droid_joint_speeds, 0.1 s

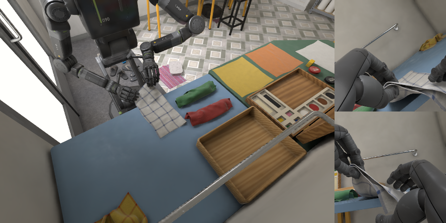R joints -12 20 -36 97 37 42 10, 370 -51 3, 74 65 -18, 52 -38 77, 57, tips 15 11 124, 21 83 125, 4 83 125, -12 84 122, -28 86 109. L joints 56 35 -108 126 -47 -79 99, 394 12 68, 69 -28 -67, -62 24 -74, 0, tips 15 -39 124, 21 -53 126, 4 -52 125, -12 -47 122, -28 -50 109. Torso joints 266. Base. Camera 950 -205 663, -50 28 -82, 52 85 -2

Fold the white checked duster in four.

[0.11, -0.11, 0.02, -0.04, 0.04, -0.11, -0.01, 0.40, 0.000, 0.000, 0.000, 0.000, 0.000, 0.000, 0.000, 0.000, 0.000, 0.000, 0.000, 0.000, 0.000, 0.000, 0.000, 0.00, 0.00, 0.00, 0.00, 0.00, 0.00, 0.00, 1.00, 0.000, 0.000, 0.000, 0.000, 0.000, 0.000, 0.000, 0.000, 0.000, 0.000, 0.000, 0.000, 0.000, 0.000, 0.000, 0.000, 0.000, 0.000, 0.00]
